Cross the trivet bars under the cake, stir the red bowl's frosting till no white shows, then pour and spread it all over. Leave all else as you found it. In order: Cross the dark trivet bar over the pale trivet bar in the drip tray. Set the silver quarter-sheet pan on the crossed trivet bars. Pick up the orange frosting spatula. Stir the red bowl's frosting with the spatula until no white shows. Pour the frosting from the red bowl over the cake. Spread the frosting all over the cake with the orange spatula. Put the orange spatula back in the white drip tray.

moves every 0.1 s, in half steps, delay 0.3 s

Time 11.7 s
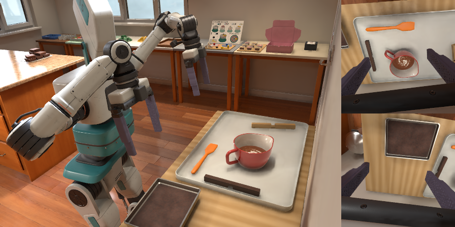C525 R474603425519598490547500588128e409577394 L524603524519598492540500592128e491545601

B500500541
R501500502 B500500548
L499500503 B500500554
B500500560
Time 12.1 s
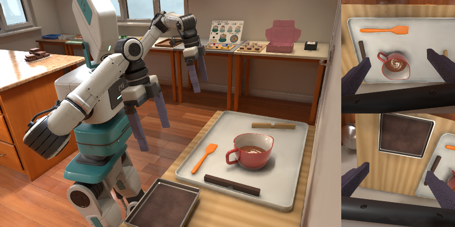C525 R483603432519598492539500592128e422577395 L524603535519598494531500595128e483545609

B500500565
B500500570
R501500502 B500500574
L501500502500498500500 B500500577
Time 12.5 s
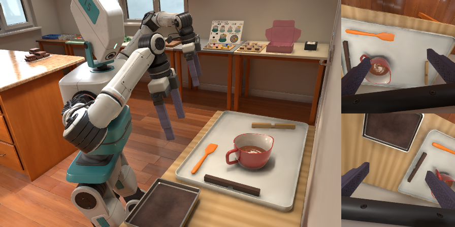C525 R499603448520598496522500598128e446577400 L521603557520598497514500599128e467545622

B500500579
B500500581
B500500581
B500500580
